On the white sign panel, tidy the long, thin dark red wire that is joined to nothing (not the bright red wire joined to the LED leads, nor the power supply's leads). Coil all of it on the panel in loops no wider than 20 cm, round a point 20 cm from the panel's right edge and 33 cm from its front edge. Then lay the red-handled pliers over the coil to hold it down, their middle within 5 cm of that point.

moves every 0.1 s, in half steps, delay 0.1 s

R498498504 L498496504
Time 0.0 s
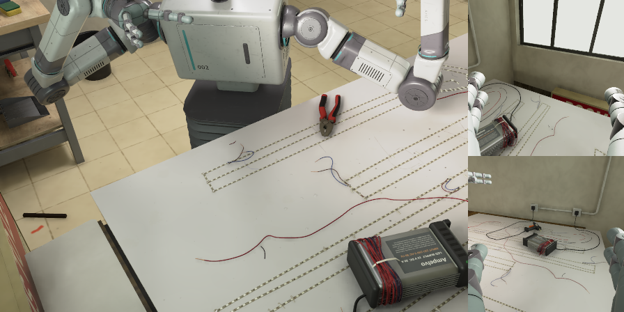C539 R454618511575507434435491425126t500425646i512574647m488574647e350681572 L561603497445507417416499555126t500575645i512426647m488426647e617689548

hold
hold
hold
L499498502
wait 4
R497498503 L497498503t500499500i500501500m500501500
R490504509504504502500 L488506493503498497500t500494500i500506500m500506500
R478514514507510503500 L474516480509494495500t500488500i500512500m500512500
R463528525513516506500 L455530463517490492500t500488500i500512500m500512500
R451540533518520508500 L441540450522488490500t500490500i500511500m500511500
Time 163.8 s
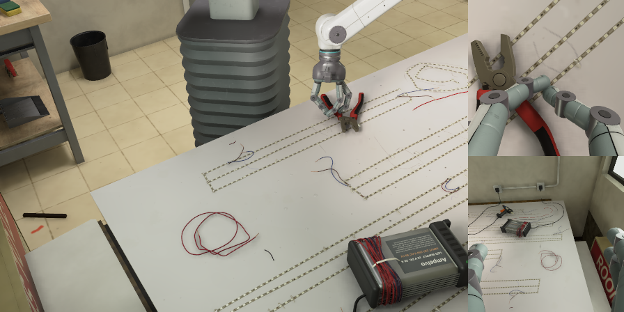C539 R431575524548537421415500448126t500425646i512574647m488574647e344607619 L556710555497596472403504524009t500506643i512496647m488465642e632596576

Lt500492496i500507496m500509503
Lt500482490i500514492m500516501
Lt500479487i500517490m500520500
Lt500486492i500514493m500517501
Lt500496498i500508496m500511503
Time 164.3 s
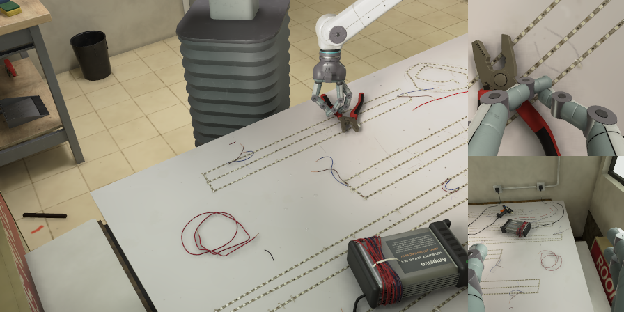C539 R432575524548538421415500448126t500425646i512574647m488574647e344607619 L556710555497596472403504524000t500497638i512499645m488467641e632596577

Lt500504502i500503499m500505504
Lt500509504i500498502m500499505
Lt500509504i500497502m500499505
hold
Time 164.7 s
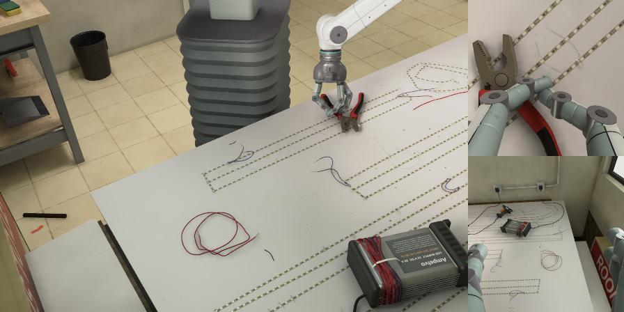C539 R431575524548538421415500448126t500425646i512574647m488574647e344607619 L556710555497596472403504524003t500502640i512498646m488466641e632596577

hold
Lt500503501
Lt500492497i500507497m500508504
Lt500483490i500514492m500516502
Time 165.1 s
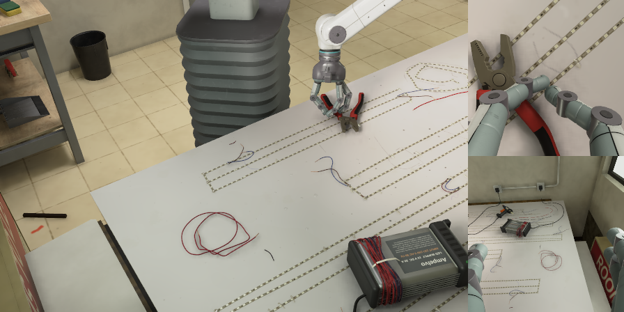C539 R431575524548537421415500448126t500425646i512574647m488574647e344607619 L556710555497596472403504524008t500506643i512496646m488465642e632596576

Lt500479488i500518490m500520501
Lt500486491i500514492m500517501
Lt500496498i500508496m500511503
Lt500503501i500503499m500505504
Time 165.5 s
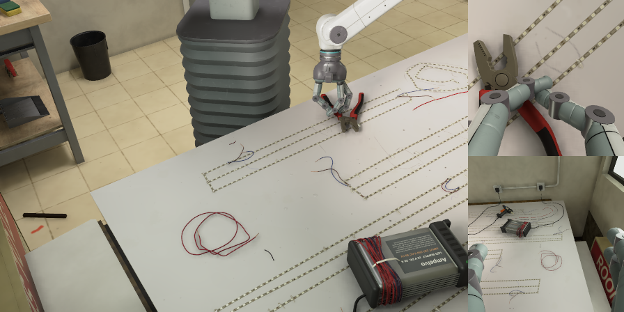C539 R432575524548538421415500448126t500425646i512574647m488574647e344607619 L556710555497596472403504524000t500497638i512499645m488468641e632596577

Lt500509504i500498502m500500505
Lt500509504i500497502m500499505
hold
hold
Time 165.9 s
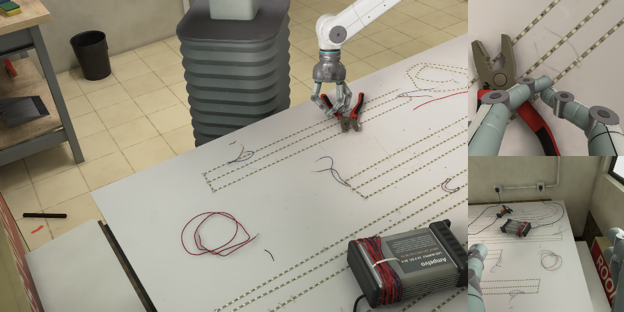C539 R431575524548537421415500448126t500425646i512574647m488574647e344607619 L556710555497596472403504524007t500505642i512497647m488465642e632596576

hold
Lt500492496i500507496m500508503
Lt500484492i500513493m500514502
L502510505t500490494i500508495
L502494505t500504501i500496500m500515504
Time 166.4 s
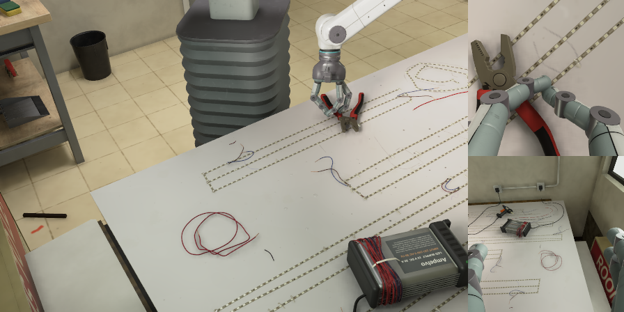C539 R431575524548537421415500448126t500425646i512574647m488574647e344607619 L556710555497596472403504524001t500501640i512498645m488466642e632596577

L507470494503496508500t500522504i500481502m500510504
L517446477506494505500t500528505i500474503m500500503e520466576
L534438461508492502500t500530503i500474502m500490501
L543446450511490501500t500525501i500475500m500484500
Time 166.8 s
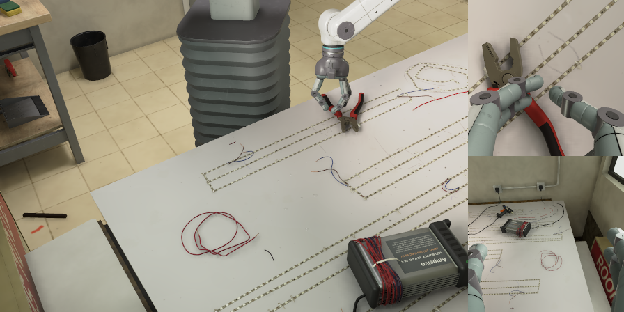C539 R432575524548538421415500448126t500425646i512574647m488574647e344607618 L558704553496597475402501522020t500517643i512484647m488476646e635592584

L543462454512490499500t500521500i500478499m500482500
L530474463509492500500t500519500i500479499m500481500
L518484480t500515500i500484499m500484500
L507494494502498501500
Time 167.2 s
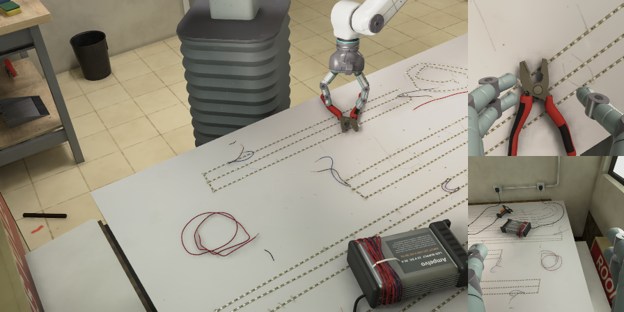C539 R432575524548538421415500448126t500425646i512574647m488574647e344606619 L566696544497598482401500515071t500545645i512456647m488457647e636588594

Lt500504501
hold
hold
L499498502
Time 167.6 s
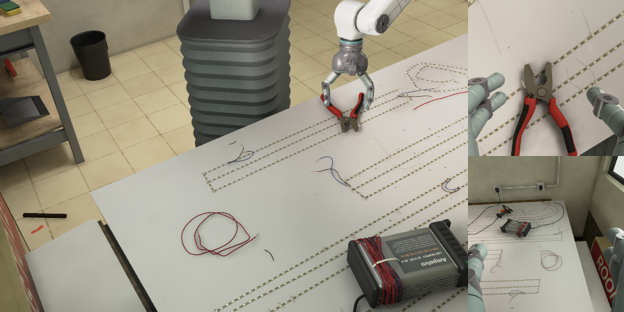C539 R432575524548538421415500448126t500425646i512574647m488574647e344606619 L567695543497598482401500514090t500554646i512447647m488447647e636588595

L500500504
L503508517498498499500
L508518535494496499500
L513530552489494499500
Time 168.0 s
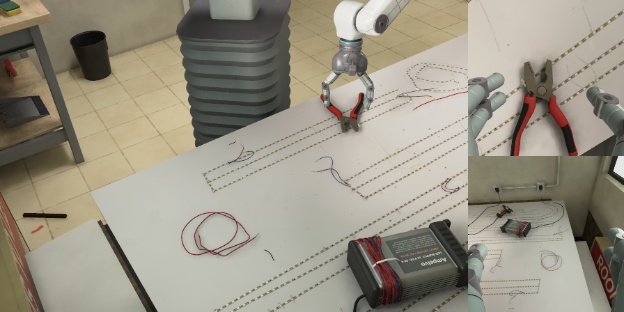C539 R432575524548538421415500448126t500425646i512574647m488574647e344606619 L567697546498598481401500513090t500554646i512447647m488447647e636588596

L516538565488492501500
L512540559488492501500
L510538544491494500500e500508504
L505536527
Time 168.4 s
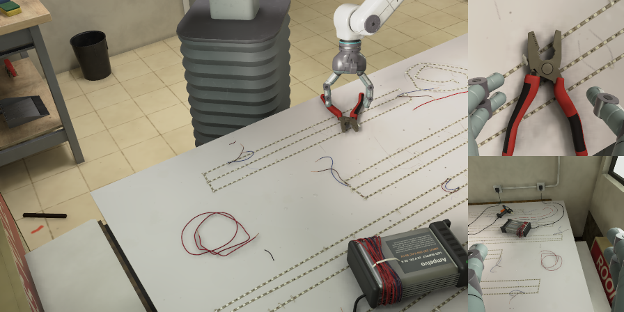C539 R432575524548538421415500448126t500425646i512574647m488574647e344606619 L570704556498596474400500508090t500554646i512447647m488447647e637586600

L504534515
L501530507
L502524505
L501514503
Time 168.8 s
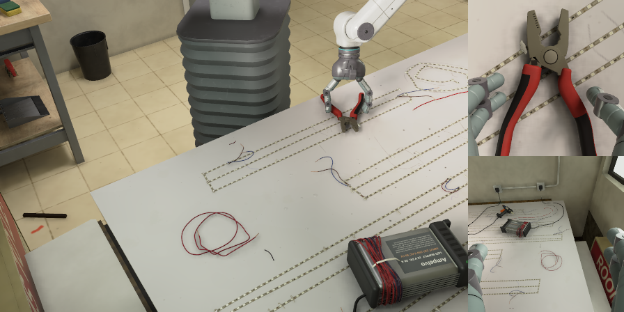C539 R432575524548538421415500448126t500425646i512574647m488574647e344607618 L570711559498596473400500508090t500554646i512447647m488447647e636589596

hold
hold
Lt500498500i500501500m500501500
L499498502t500494500i500505500m500505500
hold
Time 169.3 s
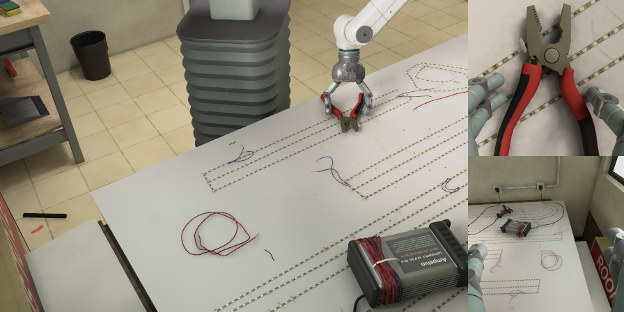C539 R432575524548538421415500448126t500425646i512574647m488574647e344607618 L571713559499596473400501508089t500553646i512447647m488447647e636590593

Li500505500m500505500
Li500505500m500505500
Li500505500m500505500
Lt500499500i500505500m500505500
Lt500497500i500505500m500505500
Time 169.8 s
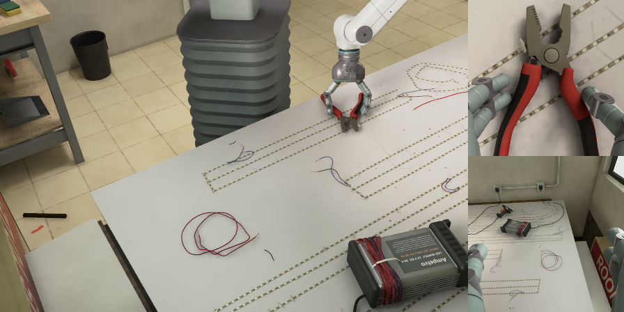C539 R432575524548538421415500448126t500425646i512574647m488574647e344607619 L570713559499596473400501508077t500549646i512455647m488454646e636590593

Li500505500m500505500
Lt500497500i500505500m500500501
Lt500502500i500505500
Lt500502500i500505500m500499500
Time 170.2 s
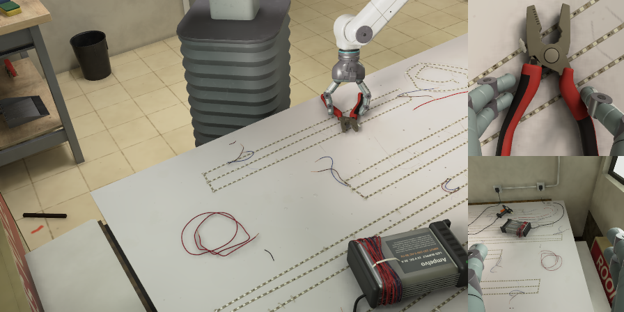C539 R432575524548538421415500448126t500425646i512574647m488574647e344607619 L570713559499596473400501508072t500547646i512460647m488456646e636590593

Li500505500
Li500505500
Lt500498500i500501500m500501500
Lt500487499i500509499m500509500
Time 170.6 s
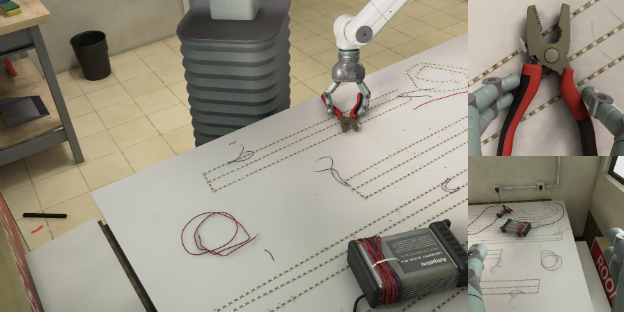C539 R432575524548538421415500448126t500425646i512574647m488574647e344607619 L571713559499596473400501508071t500548646i512465647m488456646e636590593

Lt500476497i500516497m500518499
Lt500471495i500521495m500522497
Lt500479496i500518495m500518497
Lt500478493i500525493m500522495
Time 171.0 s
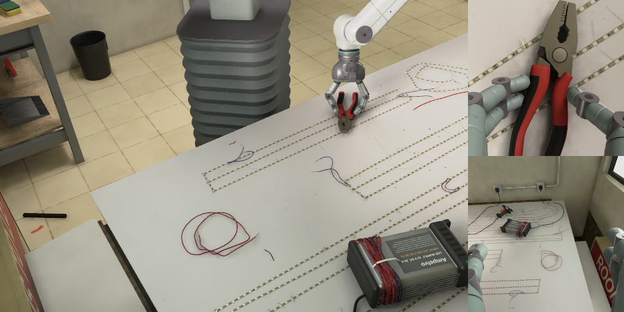C539 R432575524548538421415500448126t500425646i512574647m488574647e344607619 L570713559499596473400501508040t500530644i512475645m488469646e636590593

Lt500478493
Lt500477493
hold
hold
L499486502
